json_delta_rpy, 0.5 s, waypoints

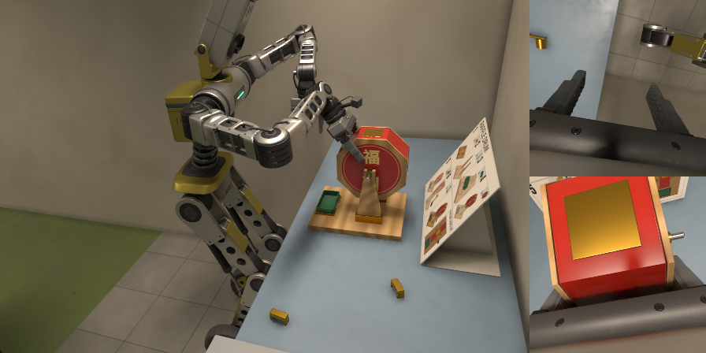R 508 -112 236, 59 -7 -80, -12 -99 0, 90. L 310 129 197, -2 0 -100, -99 11 2, 78. Base. Camera 546 -1263 808, -25 83 -49, 97 23 -11

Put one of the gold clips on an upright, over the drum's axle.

{"right": {"position": {"x": -34.5, "y": 3.1, "z": 46.0}, "rotation": {"roll": -0.1, "pitch": -0.3, "yaw": -0.3}, "grip": 1.00}, "left": {"position": {"x": -0.1, "y": 0.0, "z": 0.1}}, "base": {"forward": 0.1, "left": 0.0, "turn_left": 0.0}}
